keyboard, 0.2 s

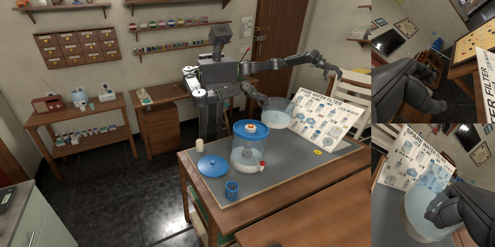R 475 569 1101, 24 97 -3, 96 -24 -15, 0, tips 15 34 103, 17 45 104, 2 41 104, -10 41 102, -23 43 91. L 928 437 1177, 27 94 -21, -74 34 58, 44, tips 12 -11 104, 18 -68 106, 3 -68 105, -11 -68 102, -23 -70 92. Base. Camera 1570, -3 52 86, 100 7 0

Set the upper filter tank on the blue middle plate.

R> a15 r41 s15 e6 j1
